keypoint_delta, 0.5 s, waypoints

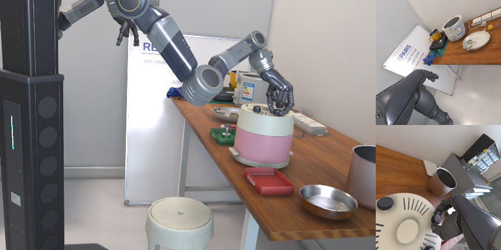R 322 253 1139, 0 100 -1, 85 0 -53, 19, tips 16 30 124, 23 64 125, 6 64 125, -9 40 61, -20 39 55. L -264 112 1634, 0 100 0, -55 0 -83, 96, tips 15 12 123, 23 -106 124, 6 -106 125, -10 -40 66, -21 -39 60. Base. Camera 460, 2 28 96, 100 -9 0

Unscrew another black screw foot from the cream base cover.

R501500498509500469487500531t500515496i499491498m501493498r499501496l500501497 L500500499t500500500i500500500m500500500r500500500l500500500 B500500500
